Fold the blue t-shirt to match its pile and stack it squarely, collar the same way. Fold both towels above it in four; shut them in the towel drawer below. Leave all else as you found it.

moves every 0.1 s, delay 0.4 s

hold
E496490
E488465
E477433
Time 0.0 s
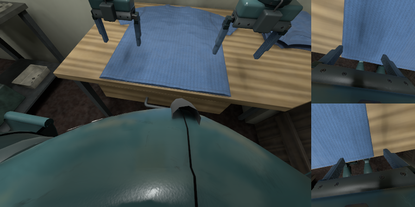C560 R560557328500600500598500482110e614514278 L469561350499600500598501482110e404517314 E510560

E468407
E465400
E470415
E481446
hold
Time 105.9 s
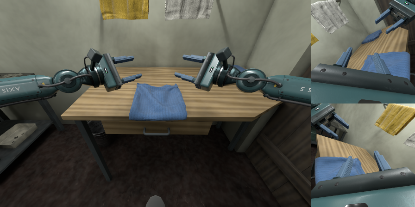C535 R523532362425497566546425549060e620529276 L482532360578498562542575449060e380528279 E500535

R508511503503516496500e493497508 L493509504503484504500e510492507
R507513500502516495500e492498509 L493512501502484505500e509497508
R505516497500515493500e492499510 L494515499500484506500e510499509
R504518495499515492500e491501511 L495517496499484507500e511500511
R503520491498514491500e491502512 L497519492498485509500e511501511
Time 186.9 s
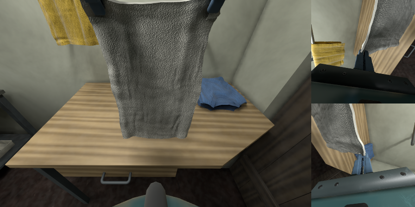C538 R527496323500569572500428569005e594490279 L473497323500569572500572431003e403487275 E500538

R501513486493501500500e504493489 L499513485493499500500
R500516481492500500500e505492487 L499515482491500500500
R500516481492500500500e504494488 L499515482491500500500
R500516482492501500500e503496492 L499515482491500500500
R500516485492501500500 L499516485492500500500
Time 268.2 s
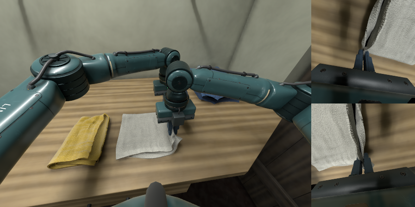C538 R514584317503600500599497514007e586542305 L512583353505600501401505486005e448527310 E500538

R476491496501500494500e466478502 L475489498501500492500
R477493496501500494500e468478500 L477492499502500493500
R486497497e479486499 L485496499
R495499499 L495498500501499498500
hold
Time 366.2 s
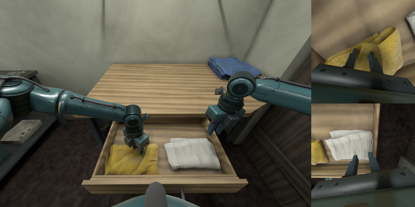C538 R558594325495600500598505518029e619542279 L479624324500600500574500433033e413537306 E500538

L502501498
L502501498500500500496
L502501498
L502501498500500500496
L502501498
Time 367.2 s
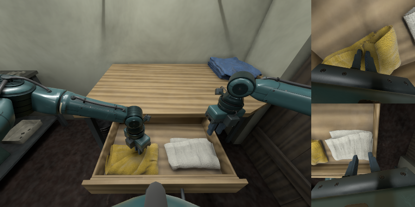C538 R558594325495600500598505518029e619542279 L481624322500600500574500433012e414538307 E500538

L501502498
hold
L501501499
hold
L500501499
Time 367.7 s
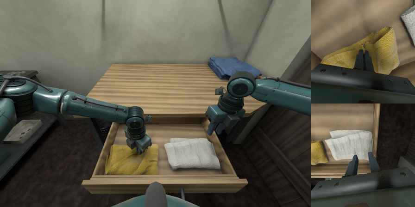C538 R558594325495600500598505518029e619542279 L482624322500600500574500433003e415538307 E500538

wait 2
L499495500
L497490500
L495487501
L494487503500500500490
L494486504
L494488503
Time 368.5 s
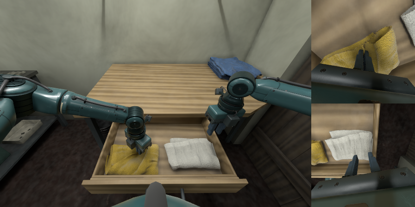C538 R558594325495600500598505518029e619542279 L481623322500600500574500433003e415537307 E500538

L496492502
hold
hold
hold
hold
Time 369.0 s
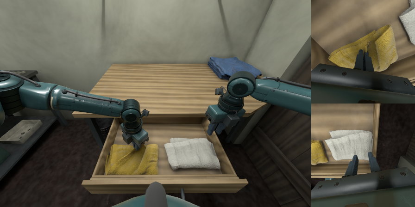C538 R558594325495600500598505518029e619542279 L478616323500600500574500433003e411534305 E500538

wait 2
L496499501500497499500
L492498502500493498500
L490497503499491498500
L490497504499490498500
L490497504500490498500
L490497504500490498500
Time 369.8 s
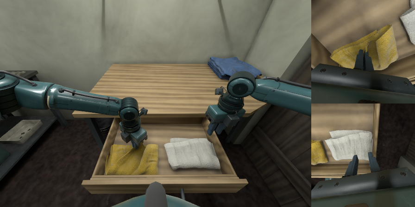C538 R557594325495600500598505518029e619542279 L477615323501600500576499435003e410533304 E500538

L490497503500490498500
L490497503499491498500e491497494
L490499502499490498500
L490500502499490498500
L489501501499490497500
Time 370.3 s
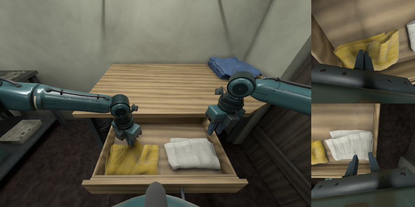C538 R558594325495600500598505518029e619542279 L472613325505600500586496449003e403533301 E500538

L489501501499490497500
L490501501499490498500
L490501502499489498500
L490501502499489498500
L489501501499490498500
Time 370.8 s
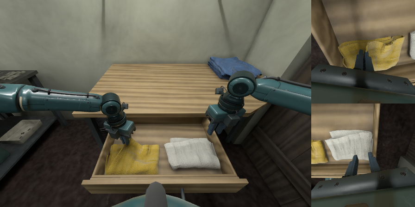C538 R558594325495600500598505518029e619542279 L466613326510600499593491465003e398533298 E500538

L491503500499491498500
L493505499499492498500
L494506498499492498500
L494505498499492497500
L494505498499492497500
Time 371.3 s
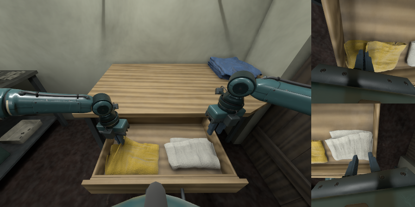C538 R558594325495600500598505518029e619542279 L461613327514599500598486483003e392534293 E500538

L494505498499492498500e495501495
L496504499499495499500e498498498
Le499500499
hold
hold
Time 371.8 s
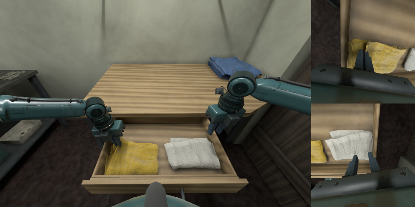C538 R558594325495600500598505518029e619542279 L458616326518598500598482498003e388536290 E500538

hold
L500502499
L499505499
L499507498
L499506499500500500510
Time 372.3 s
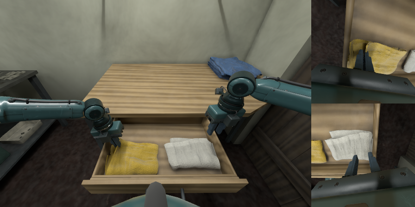C538 R558594325495600500598505518029e619542279 L457617326519598500598481501003e387536289 E500538

L501503499500500500505
L502501500500500500510
L503499500
L503499501500500500506
L504499500
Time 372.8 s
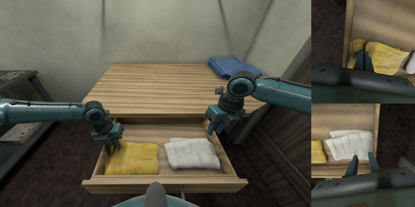C538 R558594325495600500598505518029e619542279 L457619325519598500598481500008e387538289 E500538

L503500500
L502500500
hold
hold
hold
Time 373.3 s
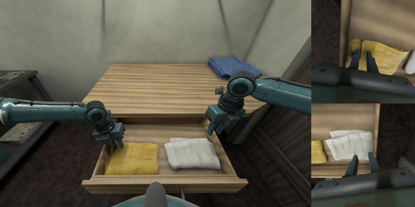C538 R558594325495600500598505518029e619542279 L459619325519598500598481500019e388538290 E500538

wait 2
L499494499501500501500
L498488498501500502503
L498485498500500503500
L497486497500499503500
L498485498500499503500
L498485497500500503506e500488499
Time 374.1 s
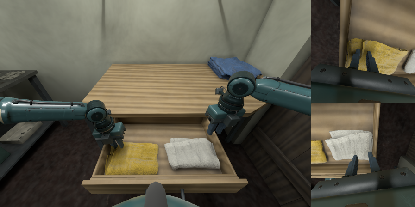C538 R558594325495600500598505518029e619542279 L459618325518598500598482500019e388537290 E500538

L502484494500500504500
L506483490500500506505
L509482489500500506500
L508484490500500506500
L505490494
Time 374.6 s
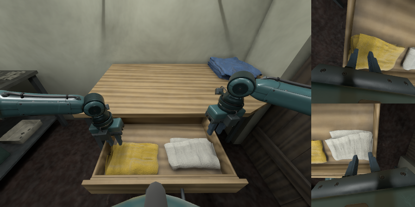C538 R558594325495600500598505518029e619542279 L457610323512599501599488501028e388533289 E500538

L502496498
hold
hold
L503502499500493500504
L507505498499486500507
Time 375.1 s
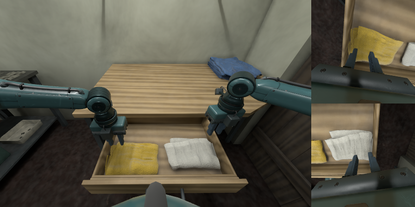C538 R557594325495600500598505518029e619542279 L461603319504600501600496501033e392527292 E500538

L508506498499483501500
L508505499500482501504e509498507
L508505498500482501500e507499506
L508505498500482500503e506500505
L508505498500482500500e506502505
L508505498500482500503e509501506
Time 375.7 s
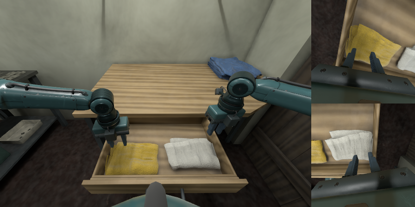C538 R558594325495600500598505518029e619542279 L463604318503600500598497517040e394528294 E500538

L507505498499483501500e509499506
L507505498499483501504e509500506
L508505498500482500500
L508505498500482500503
L508505498500482500500
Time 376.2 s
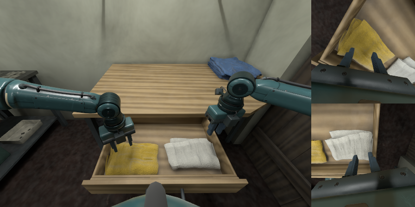C538 R558594325495600500598505518029e619542279 L467607317502600501588498548050e398528297 E500538

L508505499500483501504
L508505498500483501500
L507506498500483500500
L505510498500486500500
L504514499500490500503
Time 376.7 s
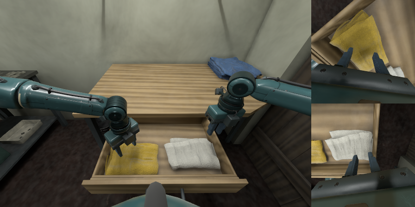C538 R558594325495600500598505518029e619542279 L471610316501600500567499574057e402529300 E500538

L503516499500492500500e506506504
L503516499500492500500
L503516500500492500500
L502516499500493500500
L501510499500496500500
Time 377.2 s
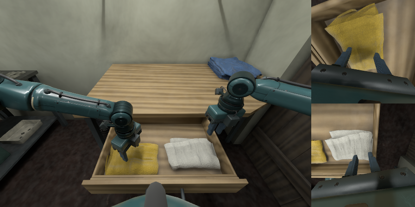C538 R558594325495600500598505518029e619542279 L474614316500600500546500589064e406531302 E500538

L501503500500499500503
hold
hold
L500500500500500500497
hold
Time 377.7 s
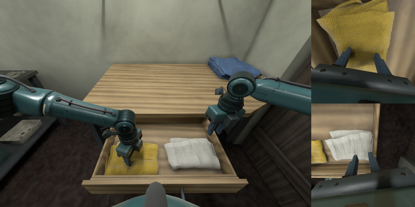C538 R558594325495600500598505518029e619542279 L475622315500600500534500594064e408535304 E500538

hold
hold
hold
L500501500
L500502500500500500503
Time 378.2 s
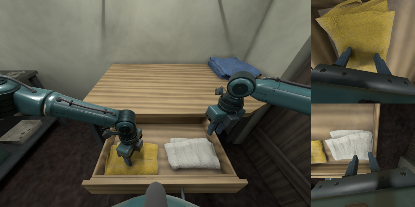C538 R558594325495600500598505518029e619542279 L476622315500600500534500594064e408535304 E500538

L500503500
L500503500
L500502500500500500497
L500502500
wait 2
L500501500
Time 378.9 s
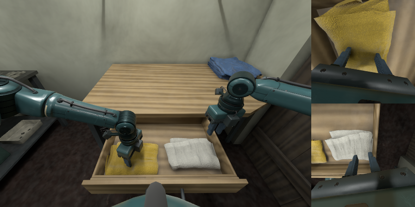C538 R558594325495600500598505518029e619542279 L476623315500600500534500594066e409536304 E500538

L500502500
L500502500500500500503
hold
hold
L500501500500500500497
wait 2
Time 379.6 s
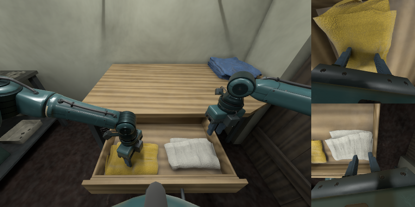C538 R558594325495600500598505518029e619542279 L476624315500600500534500594065e409536304 E500538

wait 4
L501501500500500500503
L502502500
L504501501
L505501501500500499497
L506501501
L506501500
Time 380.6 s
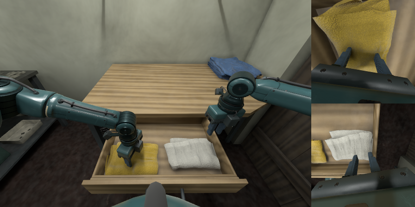C538 R558594325495600500598505518029e619542279 L476624315500600500534500594064e409536304 E500538

L505501500500500500500
L505502500
L505502500
L505501500
L504501500500500500503
